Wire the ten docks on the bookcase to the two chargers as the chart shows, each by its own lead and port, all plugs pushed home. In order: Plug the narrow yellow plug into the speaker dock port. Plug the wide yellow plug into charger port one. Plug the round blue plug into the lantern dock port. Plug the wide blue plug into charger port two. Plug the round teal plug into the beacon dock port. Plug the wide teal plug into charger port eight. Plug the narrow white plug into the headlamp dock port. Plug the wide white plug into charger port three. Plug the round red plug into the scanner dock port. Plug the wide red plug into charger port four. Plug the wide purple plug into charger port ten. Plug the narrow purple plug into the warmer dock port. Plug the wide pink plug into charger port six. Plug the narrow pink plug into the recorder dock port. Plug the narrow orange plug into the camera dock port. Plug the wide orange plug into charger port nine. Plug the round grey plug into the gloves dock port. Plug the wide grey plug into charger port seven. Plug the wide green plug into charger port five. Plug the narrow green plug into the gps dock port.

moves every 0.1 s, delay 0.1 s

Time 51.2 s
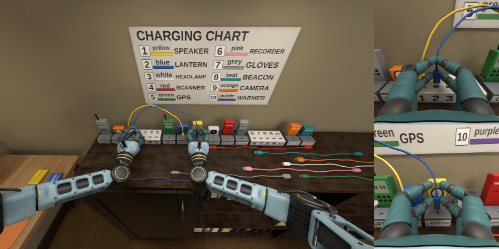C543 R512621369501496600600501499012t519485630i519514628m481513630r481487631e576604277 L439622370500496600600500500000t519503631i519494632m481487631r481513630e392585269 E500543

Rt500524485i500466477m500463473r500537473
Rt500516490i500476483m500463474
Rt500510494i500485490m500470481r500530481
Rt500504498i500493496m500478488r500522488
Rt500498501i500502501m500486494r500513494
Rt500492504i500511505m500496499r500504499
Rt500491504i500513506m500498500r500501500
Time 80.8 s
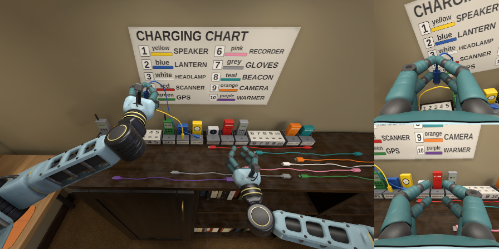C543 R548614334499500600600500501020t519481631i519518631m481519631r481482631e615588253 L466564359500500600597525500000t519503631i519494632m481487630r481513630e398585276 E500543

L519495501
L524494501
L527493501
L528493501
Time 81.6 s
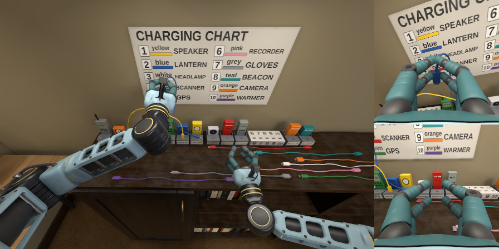C543 R548614334499500600600500501020t519481631i519518631m481519631r481482631e615588253 L482560361500500600597525500000t519503631i519494632m481487630r481513630e413587286 E500543

L515487499e526511503
L511486498e523510501
L508485498e520507501
L505485498e517504502
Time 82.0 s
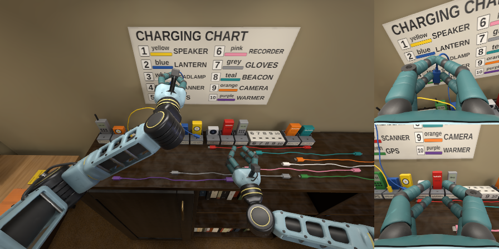C543 R548614334499500600600500501020t519481631i519518631m481519631r481482631e615588253 L489556362500500600597526500000t519503631i519494632m481487630r481513630e423591288 E500543

L505485498e515502503
L504485498e514501503
L504485496e514501502
L503486495e513501501
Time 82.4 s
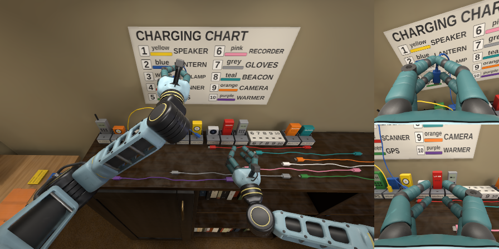C543 R548614334499500600600500501020t519481631i519518631m481519631r481482631e615588253 L491550361500500600597525500000t519503631i519494632m481487630r481513630e429592289 E500543

L501488492e512503500
L500491490e510505498
L499494488e508507496
L498495488e507507495
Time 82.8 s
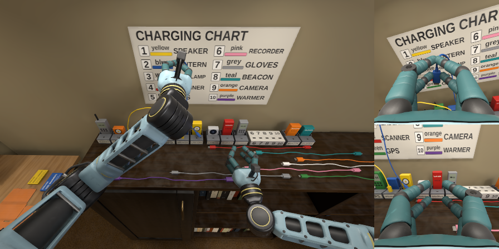C543 R548614334499500600600500501020t519481631i519518631m481519631r481482631e615588253 L492546359500500600597526500000t519503631i519494632m481487630r481513630e434593289 E500543

L497497488e507508495
L496497487e507508494
L496497487e507509494
L497497488e507507494
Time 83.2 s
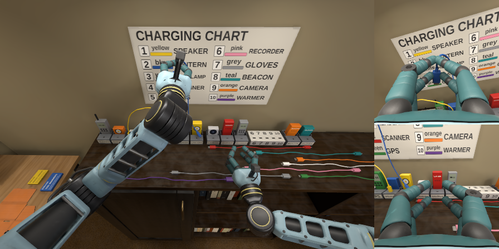C543 R548614334499500600600500501020t519481631i519518631m481519631r481482631e615588253 L492545355500500600597526500000t519503631i519494632m481487630r481513630e436596287 E500543

L497498490
L498498491
L498499494
hold
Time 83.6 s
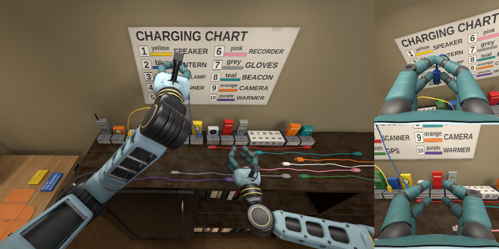C543 R548614334499500600600500501020t519481631i519518631m481519631r481482631e615588253 L491544352500499600597525500000t519503631i519494632m481487630r481513630e438598286 E500543

hold
hold
hold
hold
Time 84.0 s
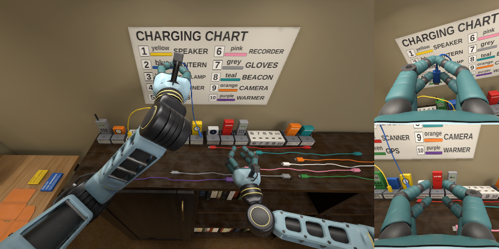C543 R548614334499500600600500501020t519481631i519518631m481519631r481482631e615588253 L491544351500499600597525500000t519503631i519494632m481487630r481513630e438598285 E500543

L498499498
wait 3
R486502502
R472505505
R455509509500501499500 L498499499
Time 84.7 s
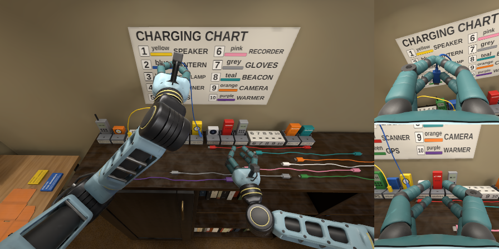C543 R547614335499500600600500501020t519481631i519518631m481519631r481482631e614589254 L491544351500499600597525500000t519503631i519494632m481487630r481513630e438598286 E500543

R444511511
R441512515e450533526
R445511518e451525525
R459510523e460515522
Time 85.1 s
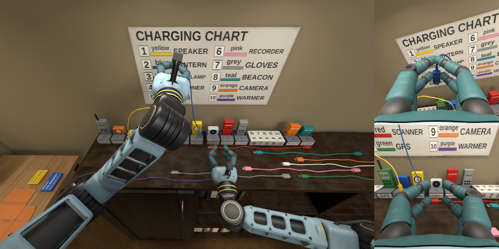C543 R529618339501500600600499499020t519481631i519518631m481519631r481482631e599602261 L490544351500499600597525500000t519503631i519494632m481487630r481513630e438598285 E500543

R473508527e470507518
R484507529e478502516
R489506529
R492505525
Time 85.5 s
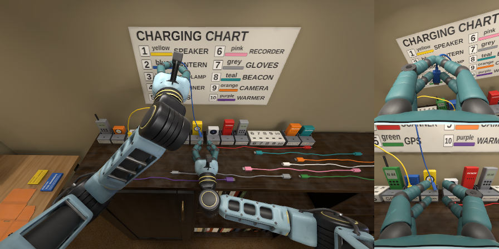C543 R517622349501499600600499499020t519481631i519518631m481519631r481482631e587606268 L491544351500499600597525500000t519503631i519494632m481487630r481513630e438598285 E500543

R494503519
R496502510
hold
R500499500500500500500
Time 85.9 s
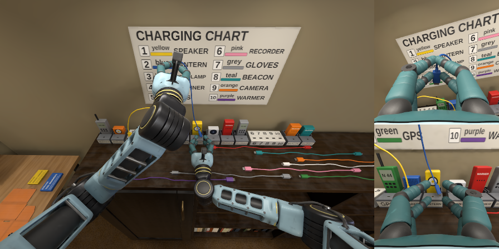C543 R515623357501500600600499499020t519481631i519518631m481519631r481482631e582606271 L491544351500499600597525500000t519503631i519494632m481487630r481513630e438598285 E500543

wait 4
R499500499
hold
hold
R499499499
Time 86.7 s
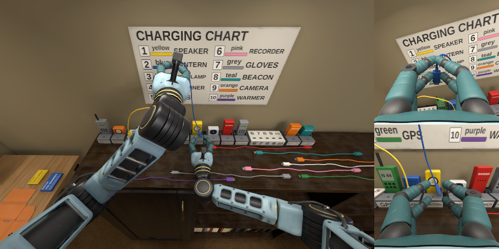C543 R514623357501500600600499499020t519481631i519518631m481519631r481482631e582606272 L491544351500499600597525500000t519503631i519494632m481487630r481513630e438598285 E500543

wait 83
L502499499
L505498498
L508496498
L510495498
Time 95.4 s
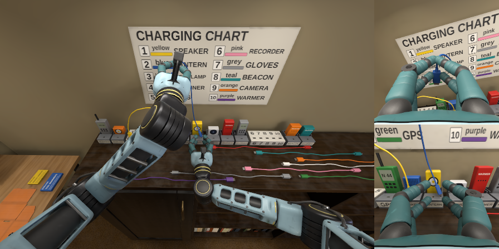C543 R514623357501500600600499499020t519481631i519518631m481519631r481482631e582606272 L491544351500499600597525500000t519503631i519494632m481487630r481513630e439598286 E500543

L511495499
L512495498
L511495498
L511495498
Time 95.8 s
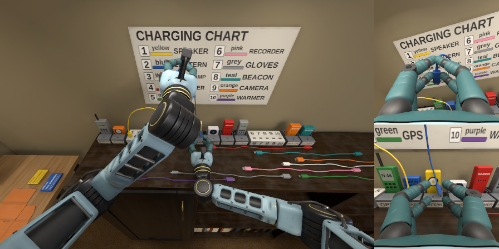C543 R514623357501500600600499499020t519481631i519518631m481519631r481482631e582606272 L495542351500499600597525500000t519503631i519494632m481487630r481513630e442596287 E500543

L511495498
L512495498
L510495499
L507496499e511500499
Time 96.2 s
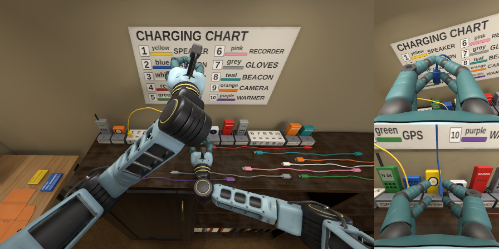C543 R514623357501500600600499499020t519481631i519518631m481519631r481482631e582606272 L500541351500499600597525500000t519503631i519494632m481487630r481513630e447594288 E500543

hold
L501499498
hold
hold
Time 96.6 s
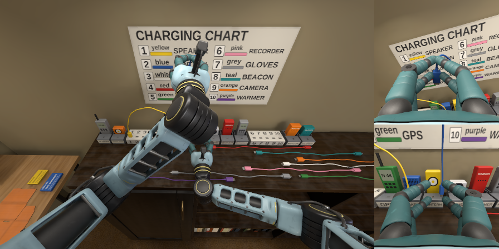C543 R514623357501500600600499499020t519481631i519518631m481519631r481482631e582606272 L502539351500499600597525500000t519503631i519494632m481487630r481513630e449594288 E500543

hold
R505500508
R510500517
R511499523
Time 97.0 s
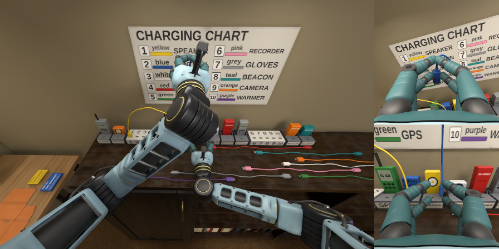C543 R515623359501500600600499499020t519481631i519518631m481519631r481482631e582606272 L502539351500499600597525500000t519503631i519494632m481487630r481513630e449594288 E500543

R508499523e499492509
R504500519
R501499514
R500500509
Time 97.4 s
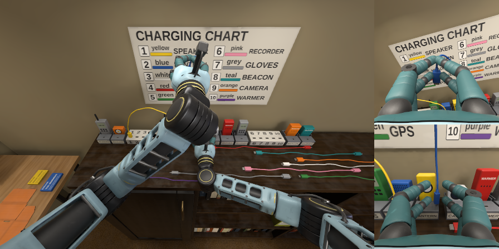C543 R518624367501500600600499499020t519481631i519518631m481519631r481482631e581604275 L502540351500499600597525500000t519503631i519494632m481487630r481513630e449594288 E500543

R500499507
hold
hold
R499499499500499501500
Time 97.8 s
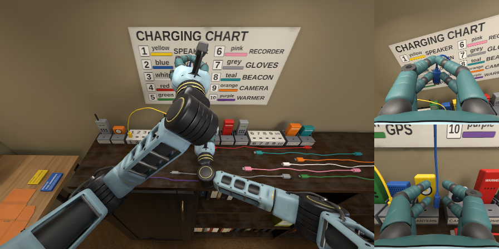C543 R518624370501500600600499499020t519481631i519518631m481519631r481482631e580603276 L502540351500499600597525500000t519503631i519494632m481487630r481513630e449595288 E500543

hold
R500499499500500500500
R500499499
hold
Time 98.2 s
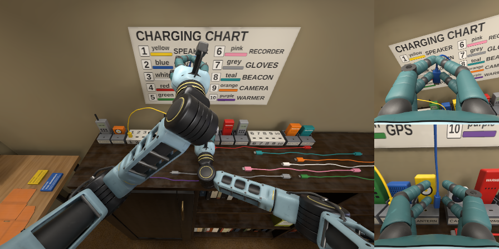C543 R518624370500500600600500500020t519481631i519518631m481519631r481482631e581603276 L502540351500499600597525500000t519503631i519494632m481487630r481513630e449594288 E500543

hold
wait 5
R499499500
hold
hold
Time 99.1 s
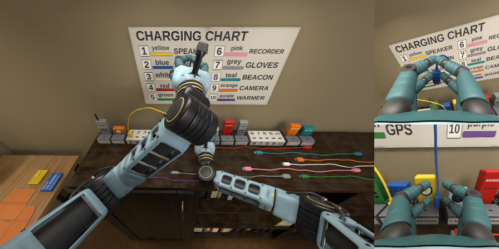C543 R518624370500500600600500500020t519481631i519518631m481519631r481482631e580603276 L502540351500499600597525500000t519503631i519494632m481487630r481513630e449594288 E500543

hold
hold
Rt500504500i500497500m500497500r500503500
R500500499t500505500i500496500m500496500r500505500
Rt500505500i500496500
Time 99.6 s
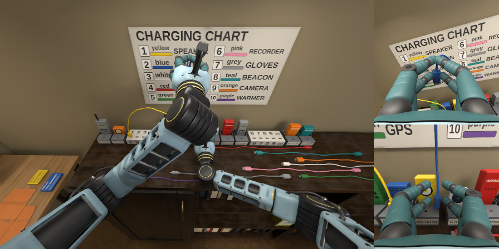C543 R518623370500500600600500500017t519483631i519517631m481518631r481483631e580603276 L502540351500499600597525500000t519503631i519494632m481487630r481513630e449594288 E500543

Rt500505500i500496500m500496500r500505500
Rt500505500i500496500m500496500r500505500
Rt500505500i500496500m500496500r500505500
Rt500505500i500496500m500501500r500499500
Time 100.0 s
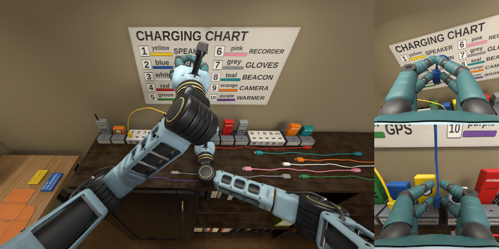C543 R518624370500500600600500500006t519490631i519512631m481514631r481487631e580603276 L502540351500499600597525500000t519503631i519494632m481487630r481513630e449594288 E500543

Rt500505500i500496500r500499499
Rt500504500i500496500
Rt500505500i500496500
Rt500505500i500495500
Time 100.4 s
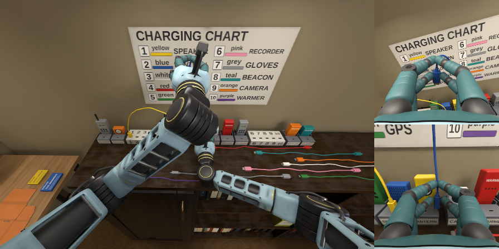C543 R518624370500500600600500500000t519494631i519509631m481515631r481487631e580603276 L502540351500499600597525500000t519503631i519494632m481487630r481513630e449594288 E500543

Rt500505499
Ri500493499
Ri500492499
Ri500491498
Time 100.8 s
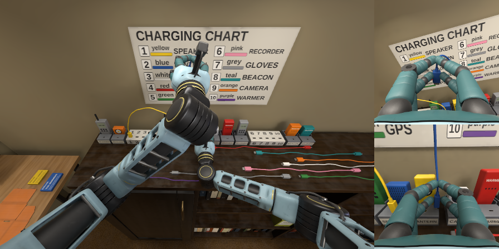C543 R518624370500500600600500500000t519496632i519509633m481515631r481487631e580603276 L502540351500499600597525500000t519503631i519494632m481487630r481513630e449594288 E500543

Rt500511494i500483491m500487495r500512495
Rt500522487i500469479m500472485r500527485
Rt500530478i500459465m500462473r500538473
hold
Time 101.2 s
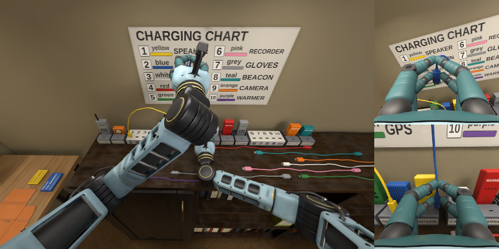C543 R518624370500500600600500500000t519497632i519507632m481511629r481490629e580603276 L502540351500499600597525500000t519503631i519494632m481487630r481513630e449594288 E500543

Rm500465475
hold
Rt500528480
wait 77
R499497499 L489508498500500498500
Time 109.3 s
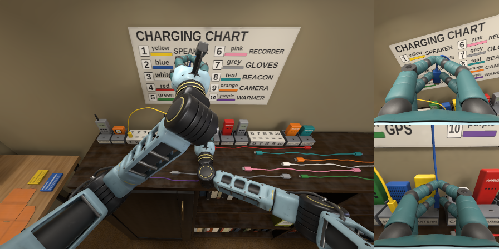C543 R518624370500500600600500500000t519498631i519507632m481511630r481490629e580603276 L502540351500499600597525500000t519503631i519494632m481487630r481513630e449594288 E500543

R499495499 L477518497500500497500
R495494499 L462531495500500495500
R492496498501500500500m500464474 L452539495500500494500
R489497498502500499500 L446544494499499494500
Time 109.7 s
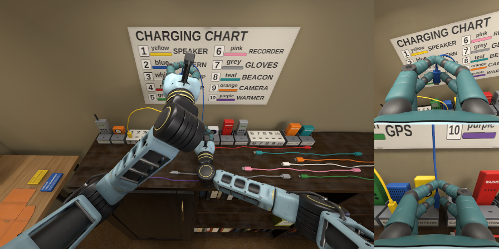C543 R518623370500500600600500500000t519498631i519507632m481511630r481490629e580603276 L495546350501499600598522500000t519503631i519494632m481487630r481513630e442600284 E500543

R488499497 L446547494499499494500
R489499498502500499500 L449549493500499493500
R490500498502500500500 L452552493500499493500
R492500498t500525482i500462469m500467477r500533477 L455553492500499493500
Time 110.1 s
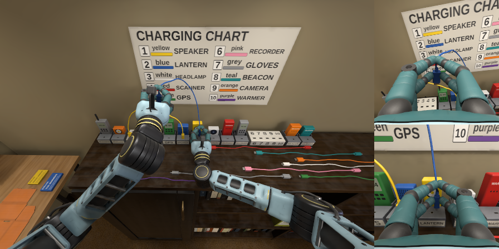C543 R514622370500498600600499500000t519498631i519507632m481511630r481490630e577604277 L476563348500500600599514500000t519503631i519494632m481487630r481513630e422610267 E500543

R493500498501500500500t500520488i500469478m500474485r500526485 L456554492500499494500e452496444
Rt500513492i500478486m500482491r500518491 L457555492500500494500e457491446
Rt500507496i500488493m500491497r500509497 L458556493500500494500e465488449
Rt500501499i500495497m500499500r500502500 L460557495500499495500
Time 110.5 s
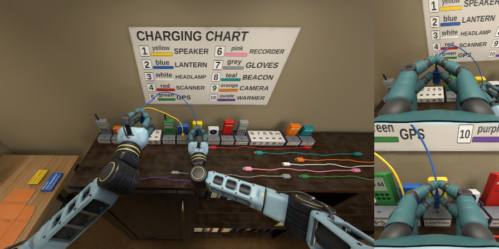C543 R511622370500496600600499500000t519498631i519507632m481511630r481489630e575604277 L460583346500500600600505500000t519503631i519494632m481487630r481513630e404610246 E500543

Ri500496497r500502499 L463559498501499496500
Rt500501498 L467561502502499497500
Rt500502498 L472561508502499498500
Rm500497499 L479552523502499499500
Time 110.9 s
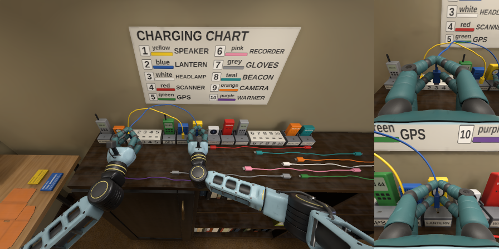C543 R511622370500496600600499500000t519496631i519509631m481513631r481488631e575604277 L445604346500498600600500500000t519503631i519494632m481487630r481513630e398607230 E500543

R501499499i500496498 L486540539
Rt500502499 L493524549
L498513549500499500500
L501504539
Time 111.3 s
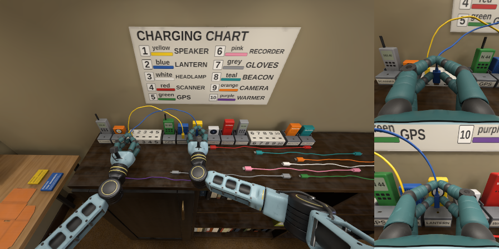C543 R511622370500497600600499500000t519496630i519508631m481513631r481488630e575604277 L439620358500496600600499500000t519503631i519494632m481487630r481513630e406612235 E500543

L502500527
L502498513
hold
L501498500
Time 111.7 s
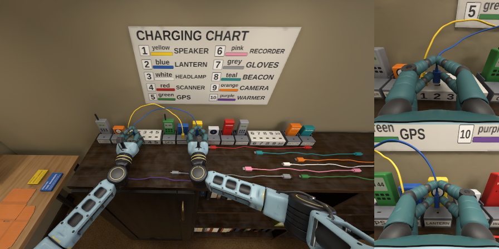C543 R511622370500496600600499500000t519495630i519508631m481513631r481488630e575604277 L439622369499496600600499501000t519503631i519494632m481487630r481513630e410614244 E500543

hold
hold
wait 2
L502498499
R502499498i500497498
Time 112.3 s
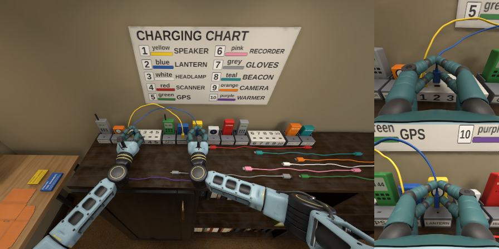C543 R511622370500496600600499500000t519495630i519508631m481513631r481488630e575604277 L439622370499496600600499501000t519503631i519494632m481487630r481513630e411614244 E500543

Rt500501499 L502498499
hold
hold
hold
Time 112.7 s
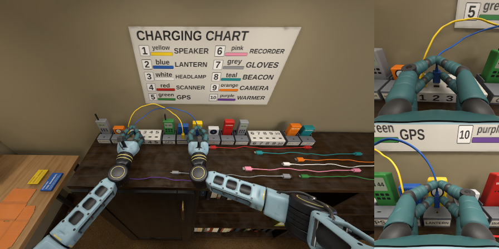C543 R512622370500496600600499500000t519495630i519508630m481513631r481488630e575604277 L439622370499496600600499501000t519503631i519494632m481487630r481513630e411614245 E500543

hold
hold
hold
hold
Ri500496499
Rt500502500
hold
hold
Rt500502499
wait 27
R501502500
R501504500
R501504499e498498503
R501503499
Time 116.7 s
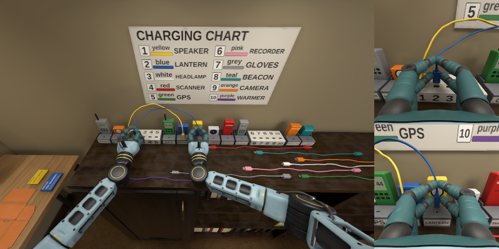C543 R512623370500496600600499500000t519495630i519508631m481513631r481488630e575604277 L439622370499496600600499501000t519503631i519494632m481487630r481513630e411614245 E500543

R501503499
hold
hold
R500501499
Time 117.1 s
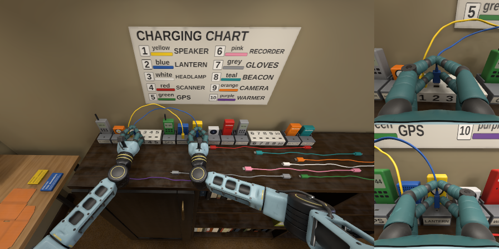C543 R512624370500496600600499500000t519495630i519508631m481513631r481488630e575604277 L439622370499496600600499501000t519503631i519494632m481487630r481513630e411614245 E500543

hold
hold
hold
hold
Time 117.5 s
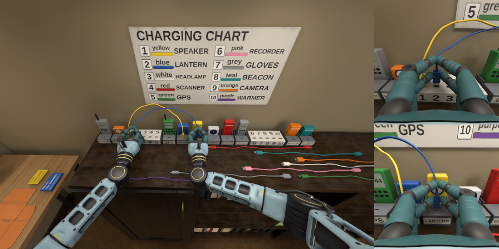C543 R512624370500496600600499500000t519495630i519508631m481513631r481488630e575604278 L439622370499496600600499501000t519503631i519494632m481487630r481513630e411614245 E500543

Rt500491501i500510501m500491499r500509498
Rt500484501i500512501m500485493r500515493
Rt500486501i500510501
Rt500493500i500505500
